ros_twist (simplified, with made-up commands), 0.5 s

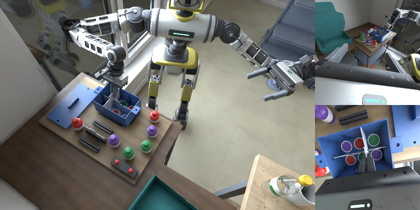R 365 -279 108, 29 -12 -95, -38 -92 0, 2. L 386 300 320, 32 -89 -32, -95 -28 -17, 110. Base. Camera 853 -41 837, -53 -3 -85, -13 99 5

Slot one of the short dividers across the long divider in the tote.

right_twist: {linear: {x: -0.001, y: 0.000, z: -0.050}, angular: {x: 0.00, y: 0.00, z: 0.00}}
right_gripper: {position: 0.000}
left_twist: {linear: {x: 0.000, y: 0.000, z: 0.000}, angular: {x: 0.00, y: 0.00, z: 0.00}}
left_gripper: {position: 0.110}
cmd_vel: {linear: {x: 0.000, y: 0.000}, angular: {z: 0.000}}
